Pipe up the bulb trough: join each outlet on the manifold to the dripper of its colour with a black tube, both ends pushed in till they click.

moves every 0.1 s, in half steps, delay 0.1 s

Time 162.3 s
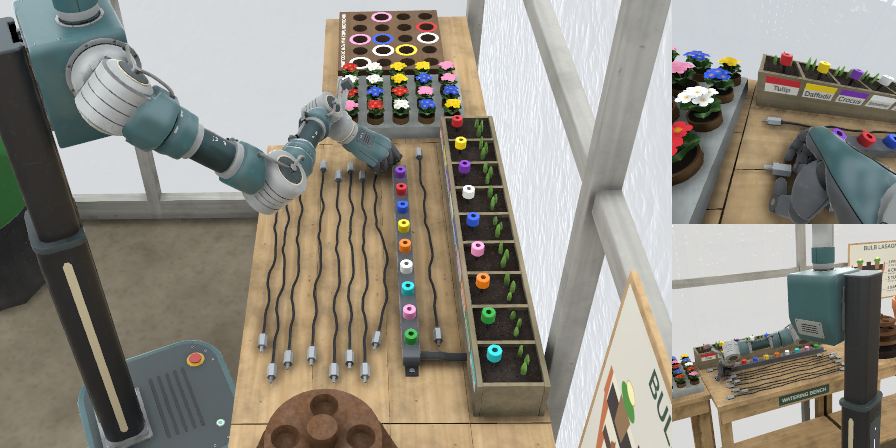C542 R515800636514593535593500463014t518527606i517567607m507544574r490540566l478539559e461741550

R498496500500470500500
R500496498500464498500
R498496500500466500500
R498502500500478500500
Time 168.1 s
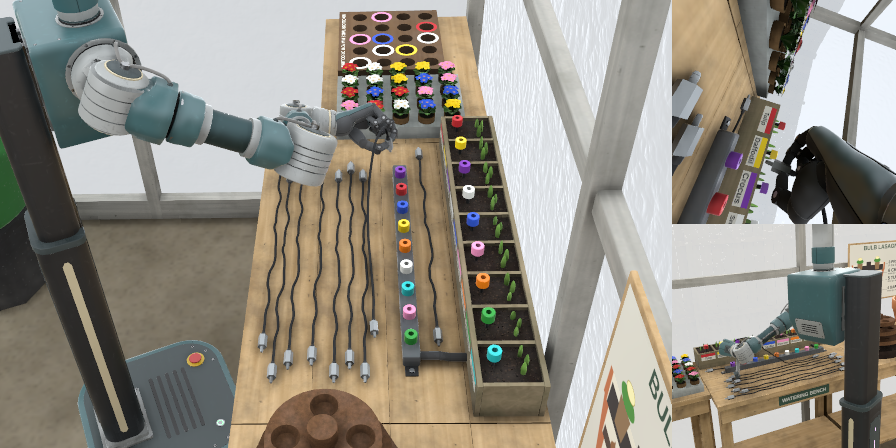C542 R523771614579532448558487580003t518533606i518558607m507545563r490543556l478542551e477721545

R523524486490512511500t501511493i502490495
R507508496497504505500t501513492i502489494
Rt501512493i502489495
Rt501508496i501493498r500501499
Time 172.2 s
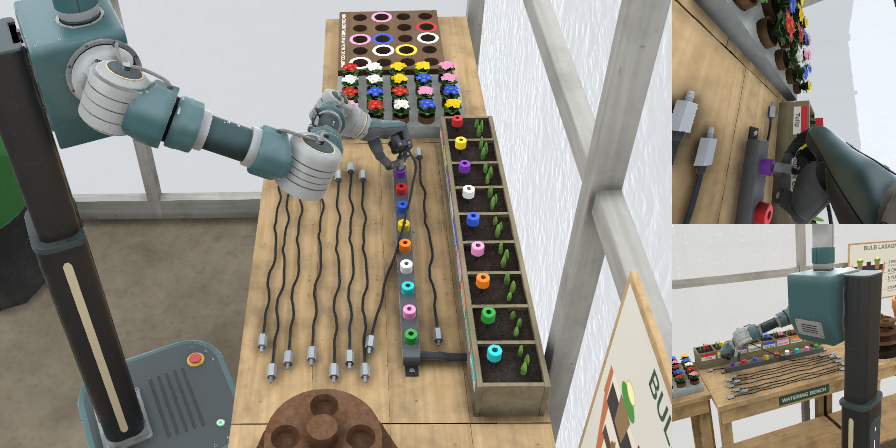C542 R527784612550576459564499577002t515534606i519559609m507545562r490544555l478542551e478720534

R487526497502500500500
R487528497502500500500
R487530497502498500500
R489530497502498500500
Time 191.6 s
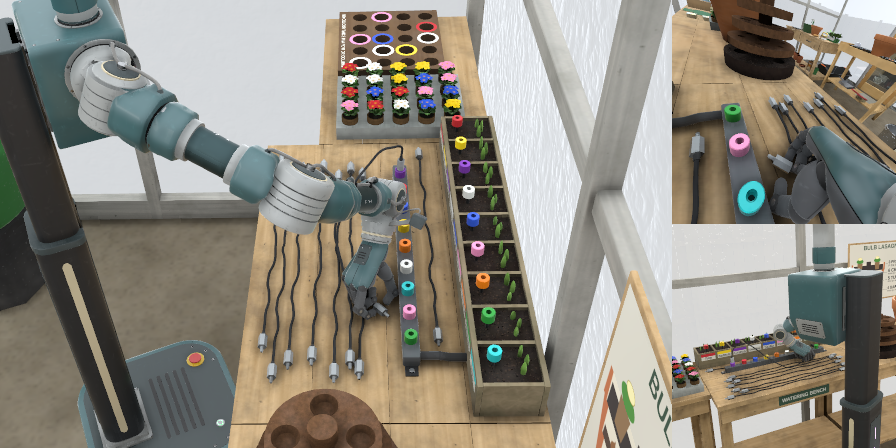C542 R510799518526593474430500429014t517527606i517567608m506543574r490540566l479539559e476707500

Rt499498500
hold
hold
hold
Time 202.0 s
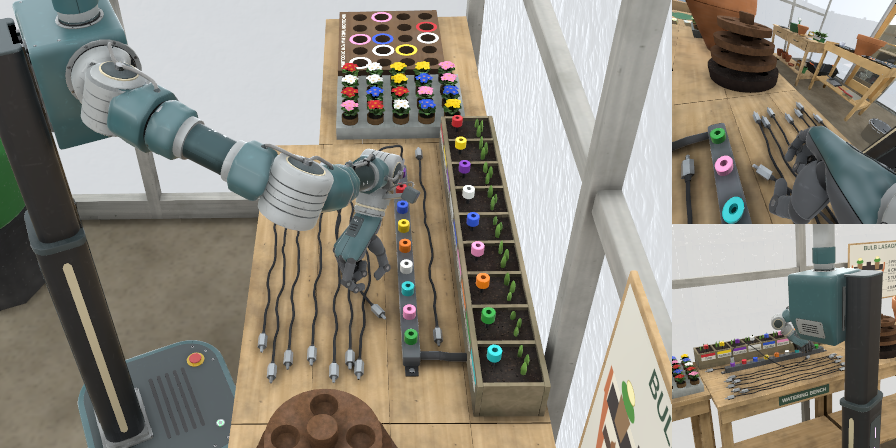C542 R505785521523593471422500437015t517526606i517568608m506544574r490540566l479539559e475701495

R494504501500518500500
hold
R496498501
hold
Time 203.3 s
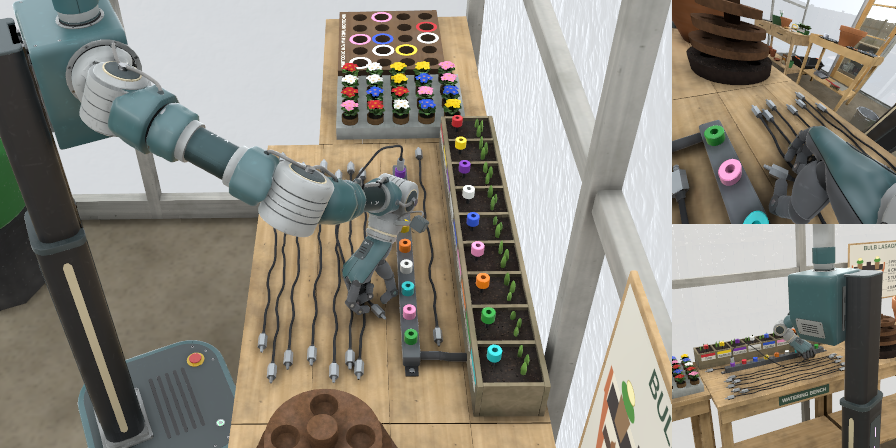C542 R508796516520593469416500446015t517526606i517568608m506544574r490540566l479539559e475707498

R497520503
R499516502
Ri499500503
Ri498501504
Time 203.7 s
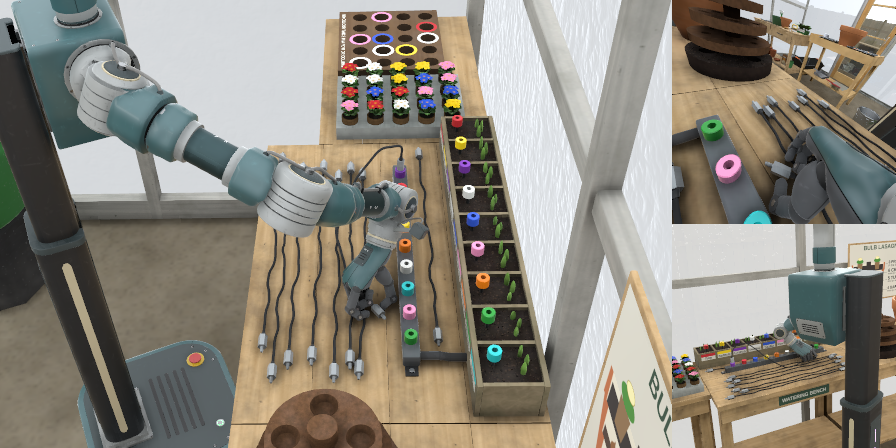C542 R507799515520593468416499446014t517526606i518567605m506544574r490540566l479539559e475708499

hold
Ri498501505
hold
R499510504i498502505
R499508504i498502505
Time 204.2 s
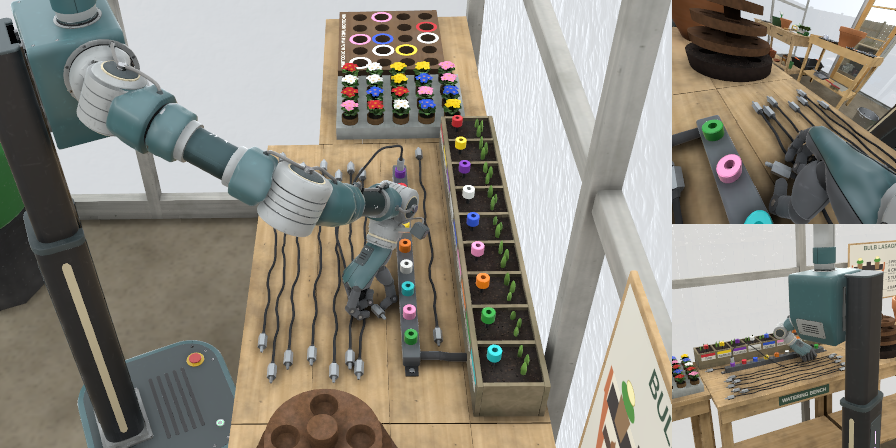C542 R508799515519593468416499446014t517526606i518567606m506544574r490540566l479539559e475709500

Ri498502505
Ri498502505
hold
hold
Rt501503500i500497501
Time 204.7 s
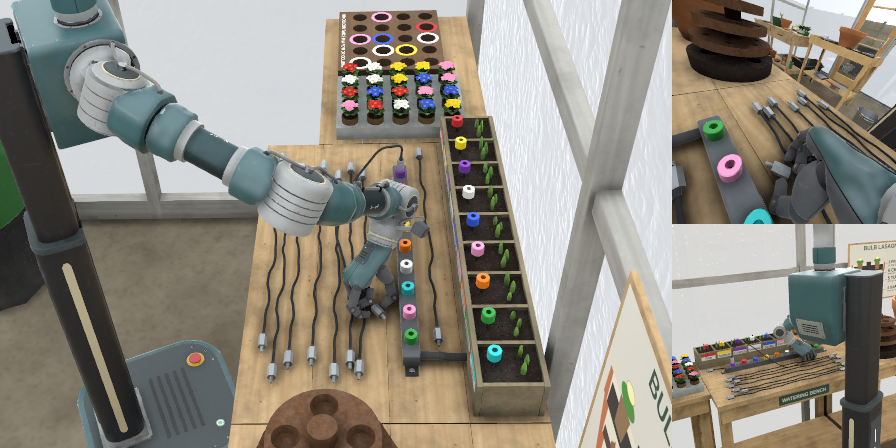C542 R508798516519593468416499446014t517526606i517567609m506544574r490540566l479539559e475708499

Rt501505500i501494500
R499512502501498498500i500499499
Rt500503500
hold
R500508502501498498500t499501500i499501501
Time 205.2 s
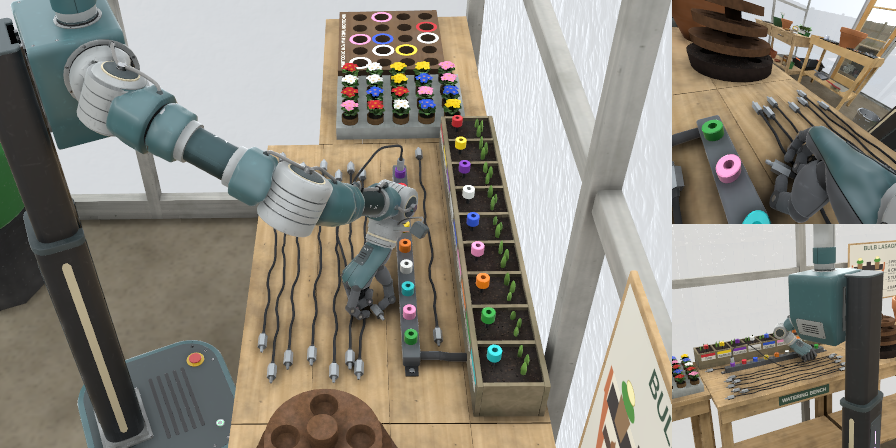C542 R507799515519593468416499445009t518531606i518566606m506544574r490540566l479539559e475708499

R499506502t499502500i499502502
R499504502501498498500t500502500
R499494502t500502500
R497480503t500502500
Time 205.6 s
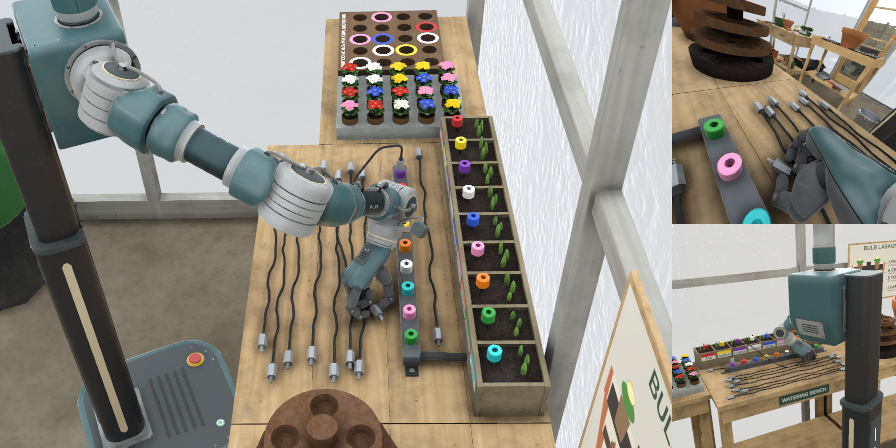C542 R508799515520593468417499445008t517532606i518567606m506544574r490540566l479539559e475708499

R492460510501500498500
R486442518t500501500e502468485
R483436523
R482440521
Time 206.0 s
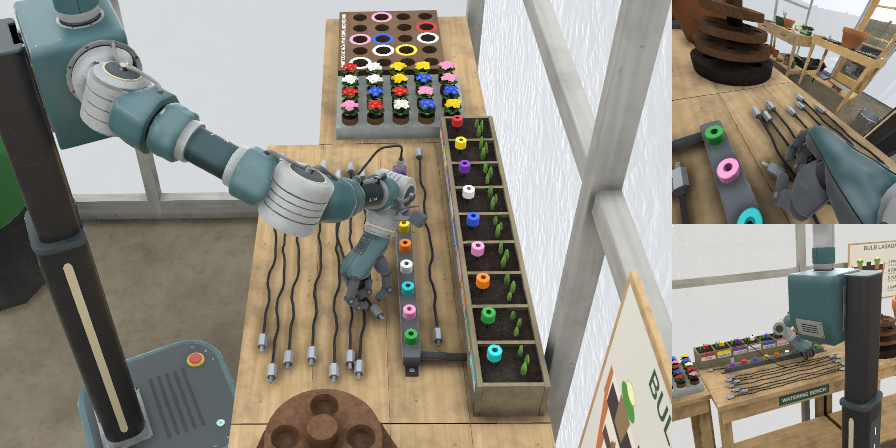C542 R507792518521593470417500444007t517534606i517569608m506544574r490540566l479539559e475704496

R489464513t500498499i500498499
R495486505t501504497i502492497m500500498r500501498l500500499
Rt500501500i500495500m501500500r500500501l500500501
Ri500496501m500500501r500500501
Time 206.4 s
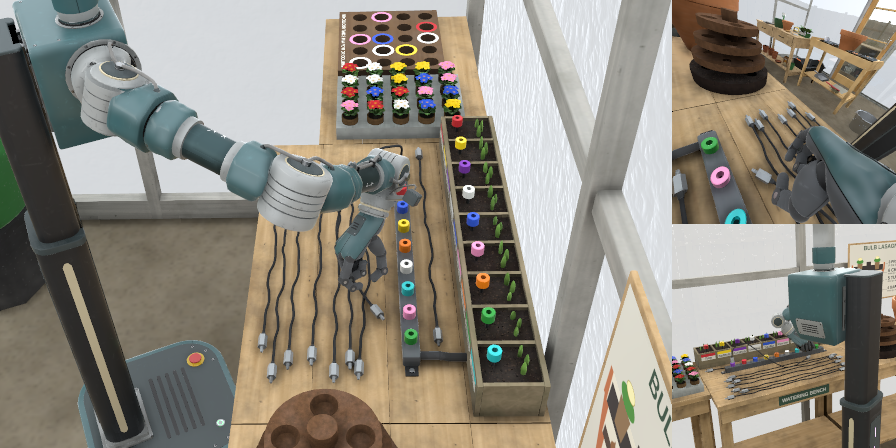C542 R505784520521593469417500444006t517534605i517567607m506544574r490540565l479539559e475701495

Ri500497502l500500501
Ri501495500
Rt500501501i501495500
Rt500502500i500495500
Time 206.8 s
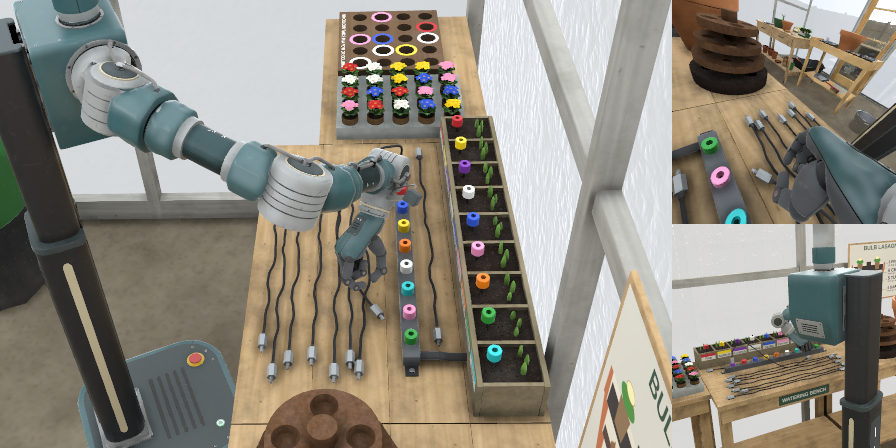C542 R505784520521593469417500444002t517535606i518561608m506544574r490540566l478539560e475701495

Ri500495500
Rt500502500i500495500
Rt500502500i501494499
R496500501500498500500t500498500i500500499
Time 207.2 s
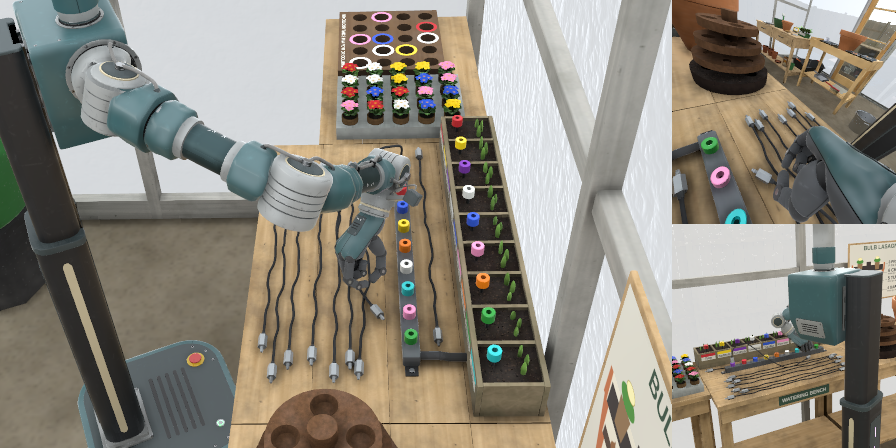C542 R505784520521593469417500444000t517537606i519556608m506544574r490540566l478539560e475701495

R497504503500488500500t500492500i499510500
R499512504500476500500t500488500i498514500
R499518506500466498500
R498518509500464498500t500495500
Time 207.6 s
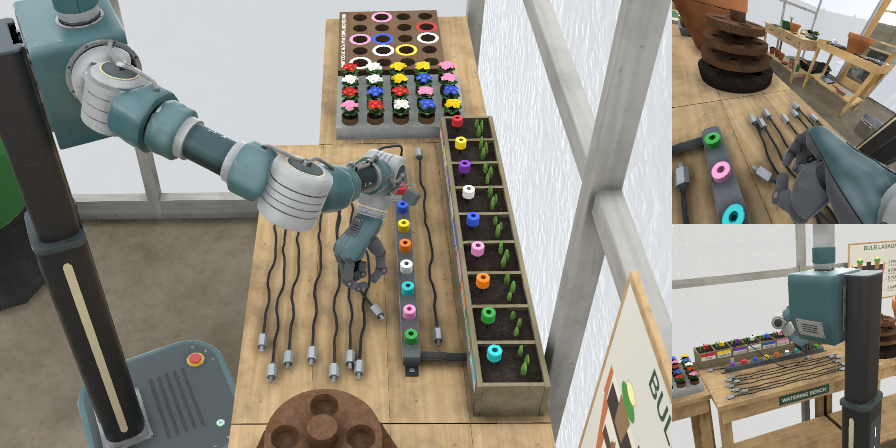C542 R505785521523593471422500437007t517531606i518562608m506544575r490540566l478539560e475701495

R498512507500474500500
R499504502500488500500
R498500500
hold
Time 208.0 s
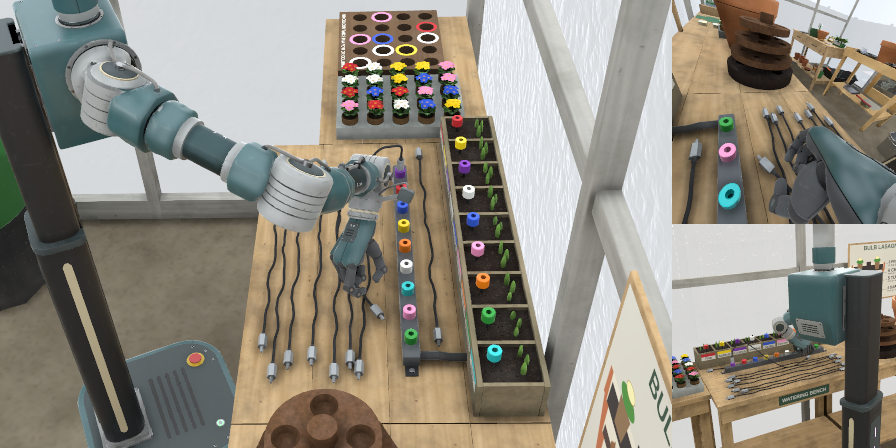C542 R505788522528593476435500424014t517526606i517567608m506544575r490540566l478539560e475702495

R498500500
R502510491
R509524479500496500500
R511532470
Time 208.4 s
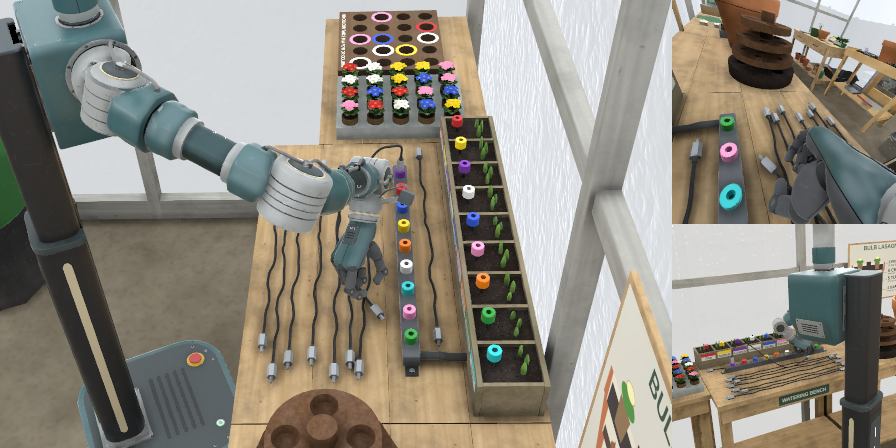C542 R506789521528593476435500424014t517526606i517567608m506544575r490540566l478539560e475702495

R512532472500496500500
R508530482
R502528493
R498524500
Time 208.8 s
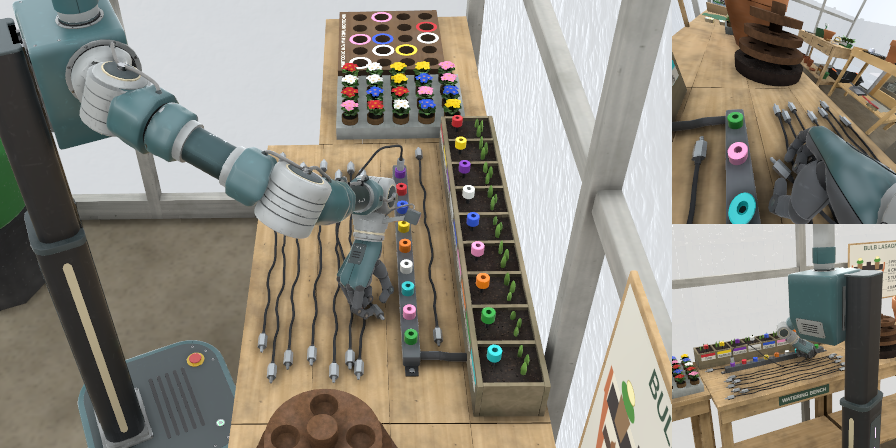C542 R509796516528593477437500422014t517526606i517567608m506544575r490540566l478539560e474704495

R497522503
R497514503
hold
hold
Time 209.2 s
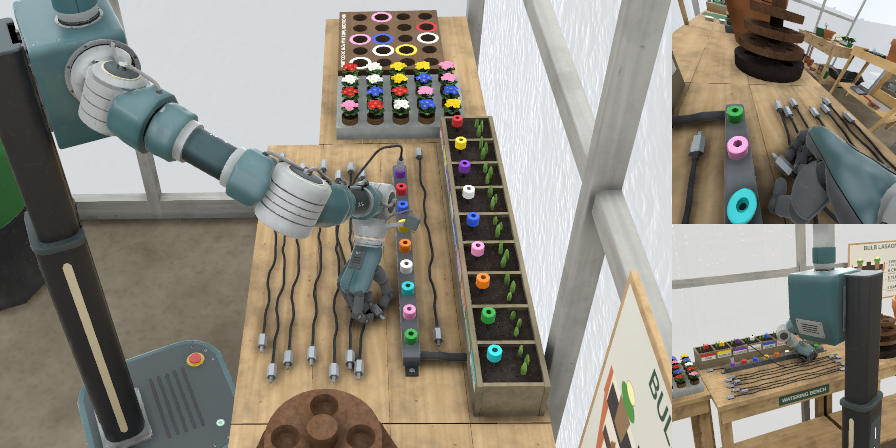C542 R509799516529593477437500422014t518526606i518567607m506544575r490540566l478539560e474706496

R494506499t499500500
R489504497
hold
R492508500
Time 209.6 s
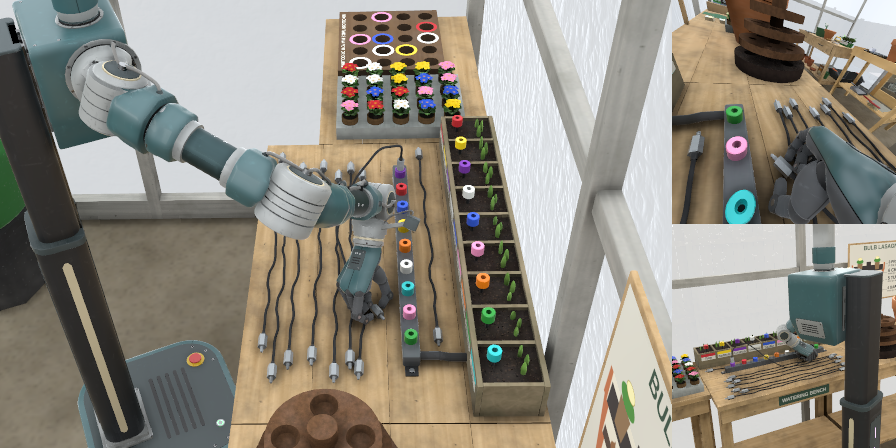C542 R508799516528593477437500422013t518526606i518566607m506544575r490540566l478539560e474706496

Ri499503502
hold
Rt498499501i498503502
Ri498504502
Rt499502501i499499501
R494508499t500504501i500496501
hold
R494508499500498498500t500505500i500495500
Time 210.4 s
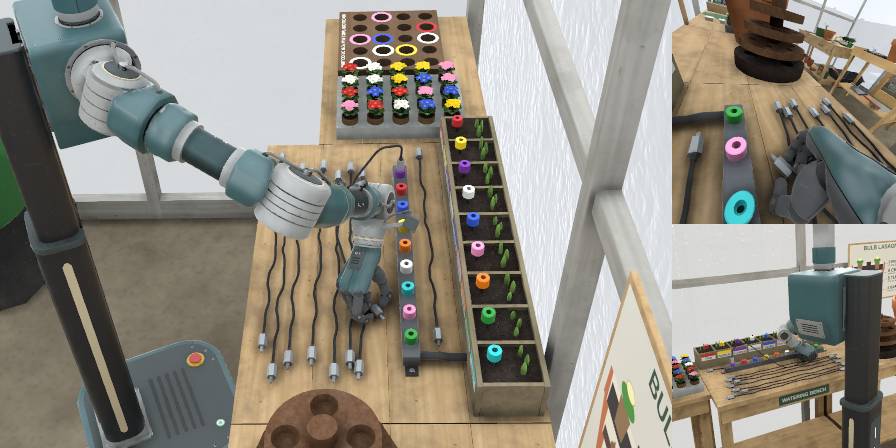C542 R508799515529593477437500422013t518527606i518565607m506544575r490540566l478539560e474706496

Ri500495500
R497506503502498500500i500495500
R499506502502498500500t500502500i499500500
Rt500505497i501493497m500500499r500500499l501500499
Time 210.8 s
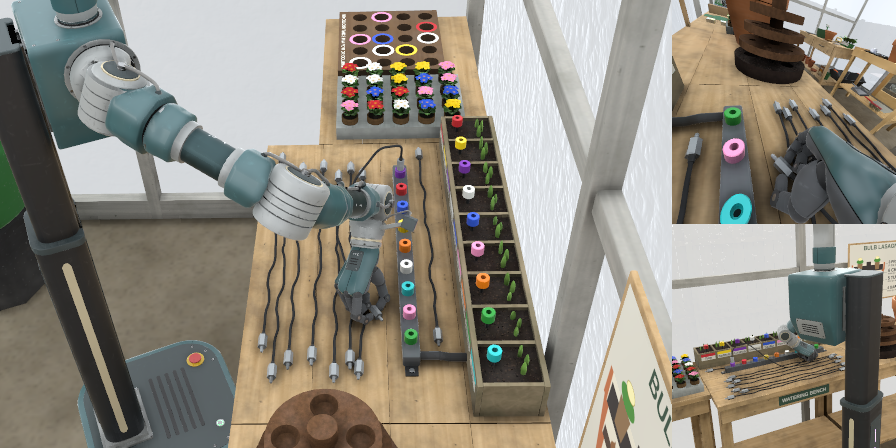C542 R507799515529593476438499422007t518531606i518562608m506544574r490540566l478539560e474706495

R499504504t501513493i503486492m500500497r500500497l501500497
R497494505t502518490i504481489
R499478504501498498500m500500497r500500497l501500497
R495458512i503483491m500500497r500500497l501500497
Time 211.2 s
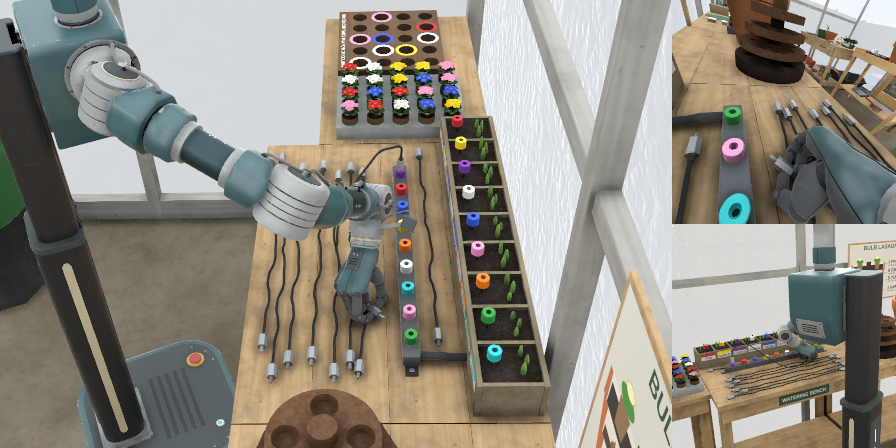C542 R507799515529593477439499421002t518535604i519560606m506544573r490540564l479539558e474706495

R486442518t502512495i502487494m500500497r500500497e501470487
R480436521t502508497i502490496m500500497r500500497l500500498
R484442520t501505498i501492497m500500497r500500497l500500498
R491464515t501507497i501491496m500500497l500500498
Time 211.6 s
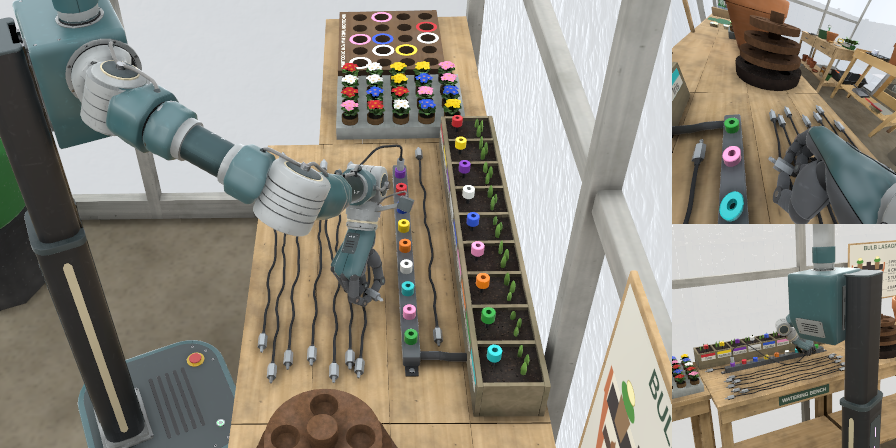C542 R506790518530593478439500420001t517535605i518559607m506544569r491540561l480539555e474701492

Ri501492496m500500497r500501497l500501498
Rt502507497m500500497l500501498
hold
R496498501m500501498r499501499l500501499
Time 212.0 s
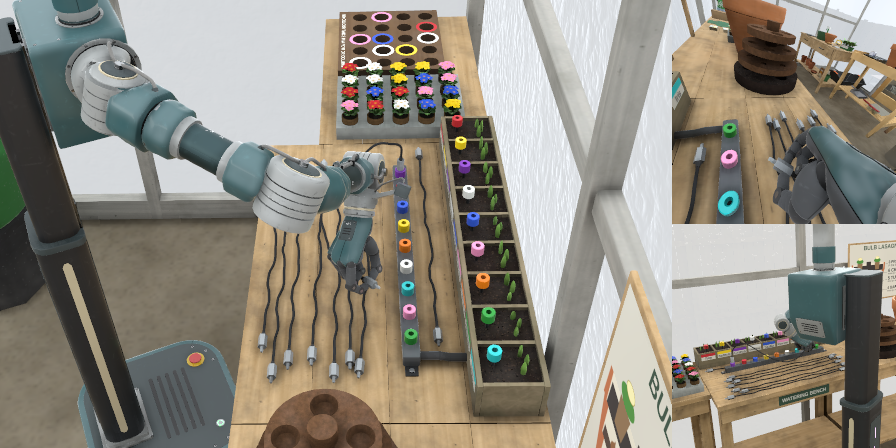C542 R505784520530593478439500421002t517534606i518559608m506544565r491540557l479540552e474699492

hold
R498494507503506497500
R504480526518520489500r500502499l500501499
R507464546533534482500
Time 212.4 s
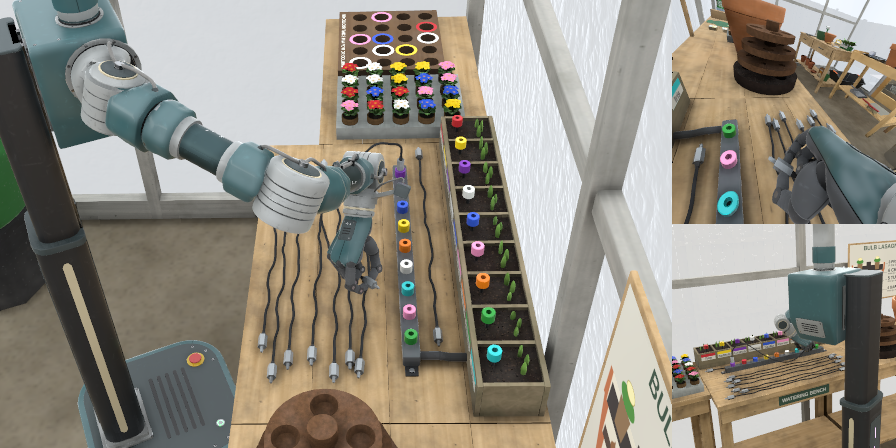C542 R505784520530593478438501422003t517534606i518559608m506545563r490541556l479541551e474699492

R509458555540542478500
R509458555540544478500t501507496
R509458553540544478500t501509495i502490494
R509458553540542478500t501510495i502489494
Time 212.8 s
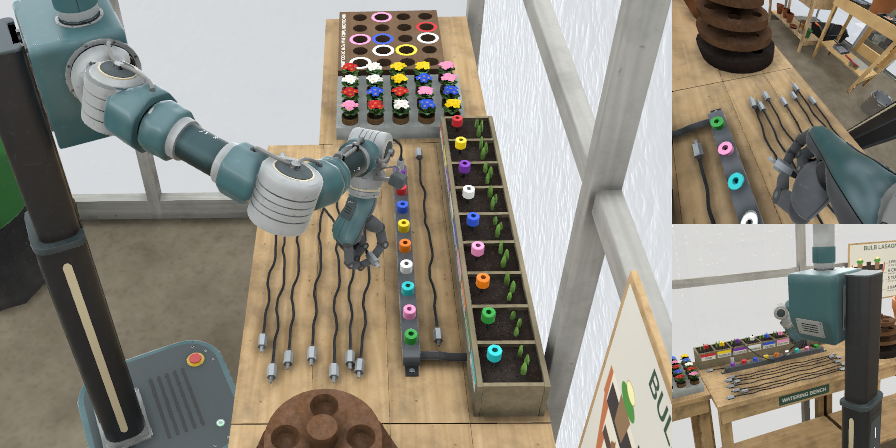C542 R507777530538592490423526441003t517534606i518559608m506545563r490543556l478542550e472696487

R509458553538542478500t502509496i502490495
R509460555538542478500t502510495i502489494
R509460555540542478500t502508496i502491495
R509460553540542478500
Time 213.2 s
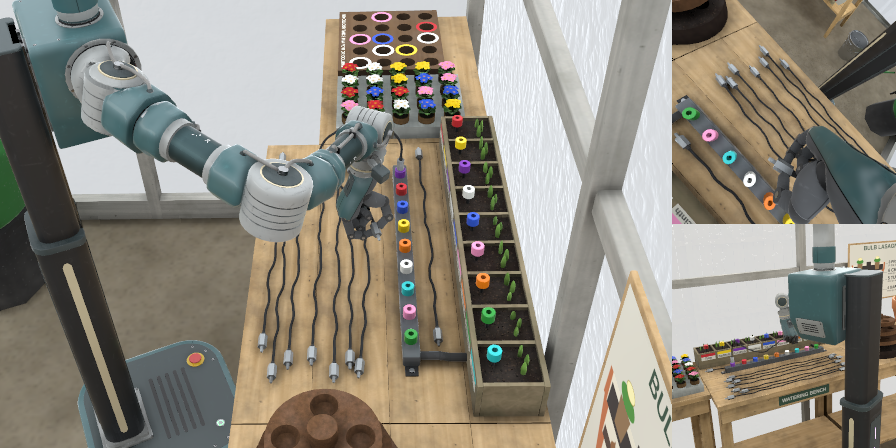C542 R511767543553585502417553483002t517534605i518559607m506545563r490543556l478542550e469694482

R511460553540542478500t502510495i502489494
R513464554540542478500t502512494i502487493e488494484
R517470553540542478500t503514492i503486491e491496490
R524474554539542476500t503516491i504484490e495502495
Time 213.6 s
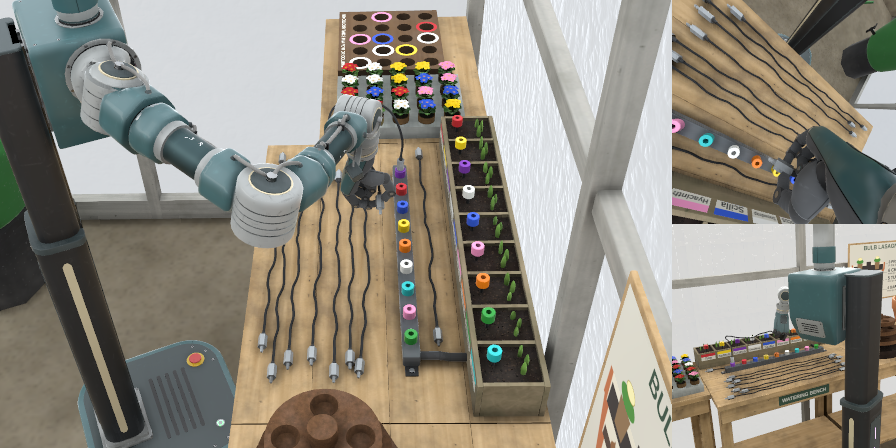C542 R514759554567574506428564525002t517535605i518559607m506545563r490543556l478542550e466693479

R531482552537544476500t503517491i504483489
R535488551540544478500
R538494553540542478500
R540496552539542476500
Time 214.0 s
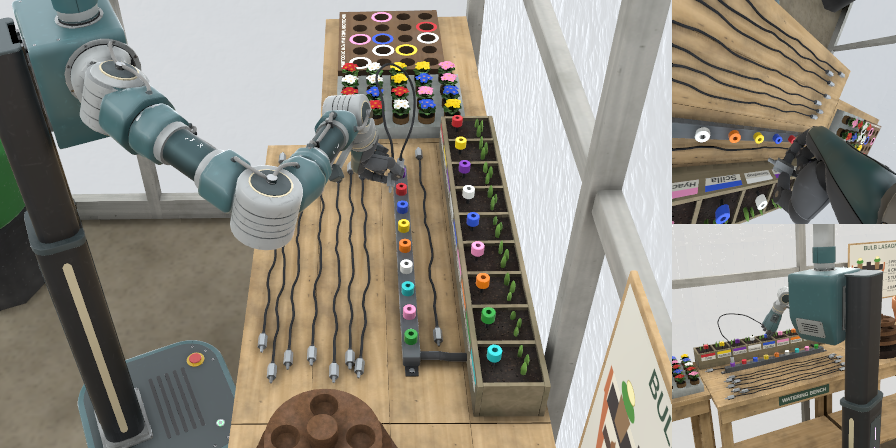C542 R521755564579562501449564558001t517535605i518558607m506545563r490543556l478542550e466695479

R541498552537542476500
R541496552539544476500
R541496552539544476500
R541496552539544476500
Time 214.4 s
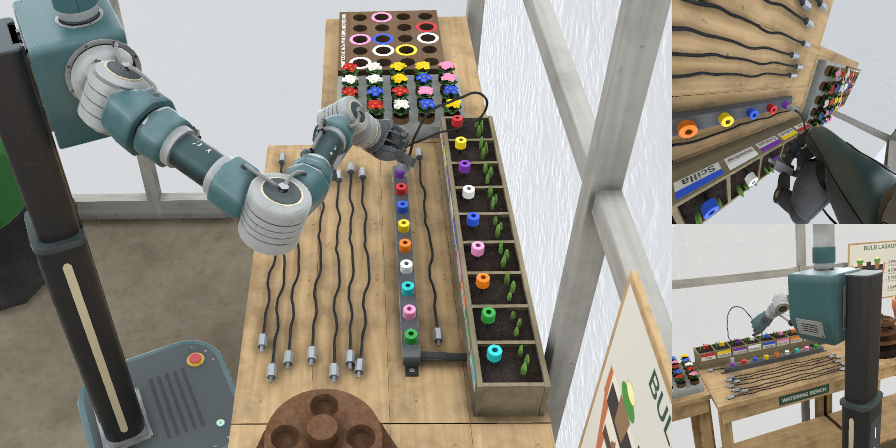C542 R531753575587548490485546587001t516535605i518558607m506545563r490543556l478542550e468704485

R543496551537544476500
R543498551537544476500
R542500547537544476500
R541502541536542477500
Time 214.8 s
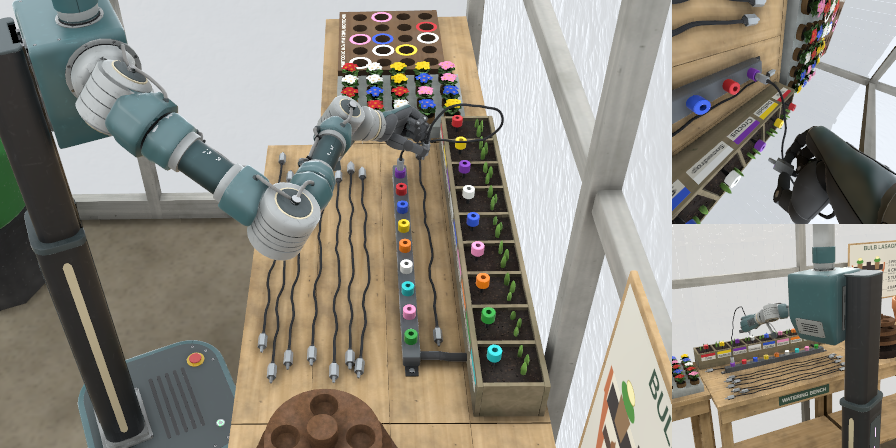C542 R541752586589539474520520596001t516535605i518558607m506545563r490543556l478542550e470719498

R543506533526532481500
R543512523518520487500
R542518512509510494500e505510538
R543522506t503516491
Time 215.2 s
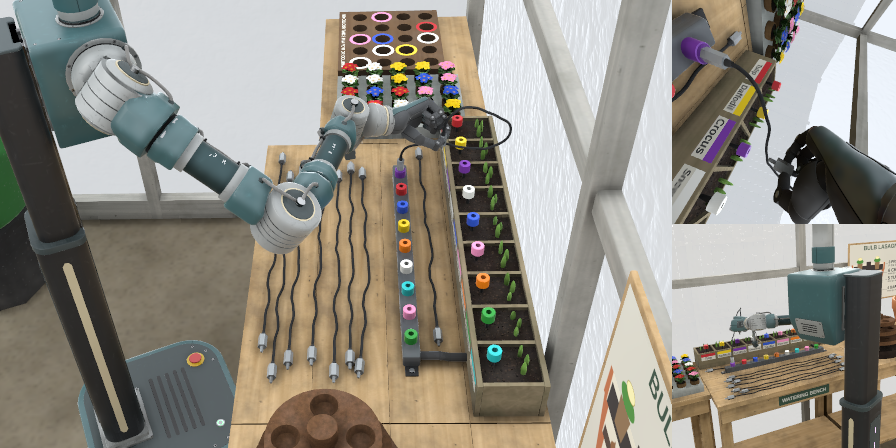C542 R549753592586534462541498591001t516535605i518558607m506545563r490543556l478542550e469730513

R544522502t503512494i503488493m500501499
R537520501t503507497i502492496r499501499
R519512502t502506498
hold
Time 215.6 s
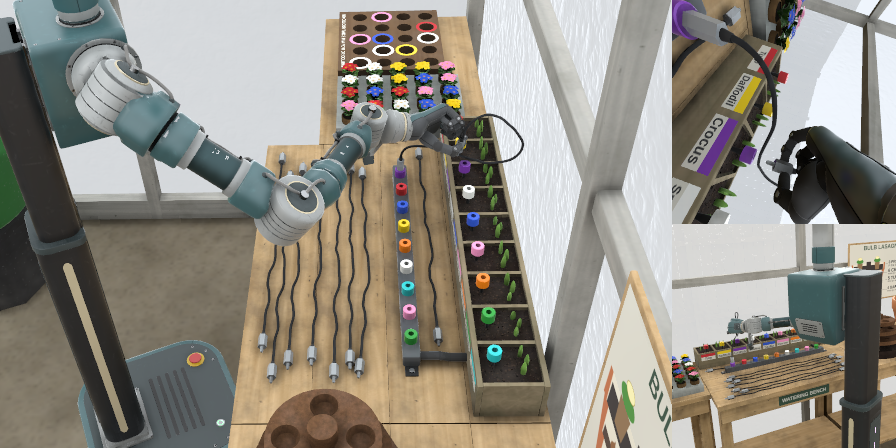C542 R559758593585534460544495590001t516535605i524558607m506546562r490543556l478542550e470730518

R496498501t503506497
hold
hold
hold
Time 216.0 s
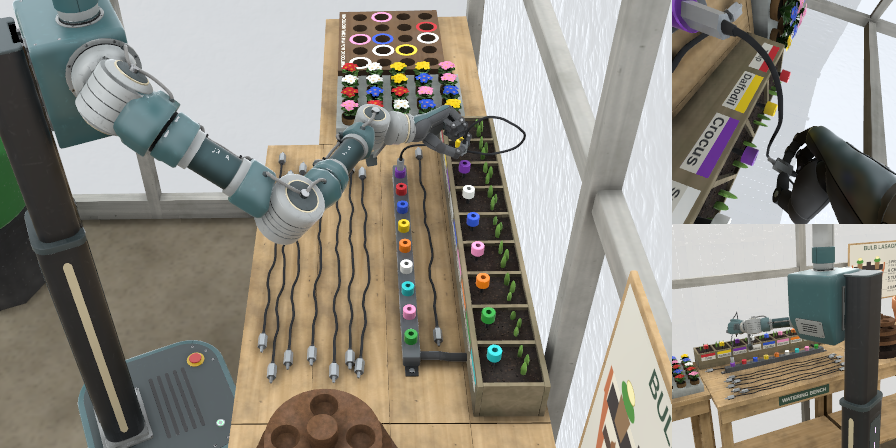C542 R560759593586534461543495590003t518534605i520559608m506546562r489544555l478542550e470730518

hold
hold
R500506500490500500500
R504512501480502501500
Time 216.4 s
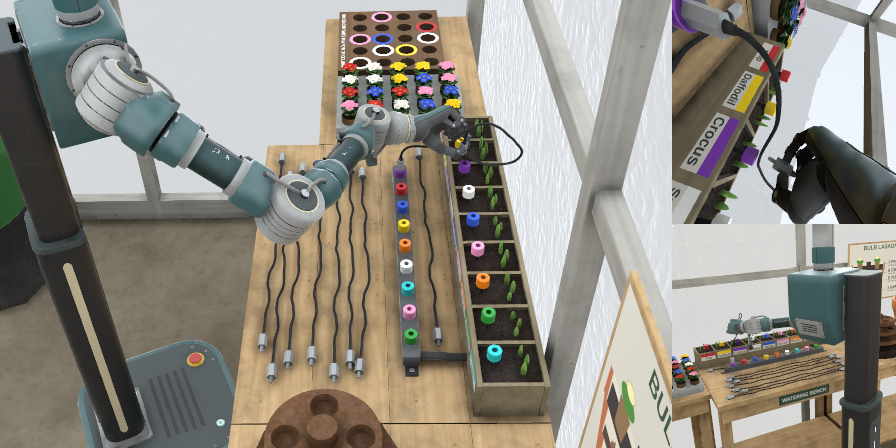C542 R560759593585534461543495590003t518534605i520559608m506546562r489544555l478542550e470730518

R506514501477502499500
R504514501484500500500
R500512500492500500500
R496508501
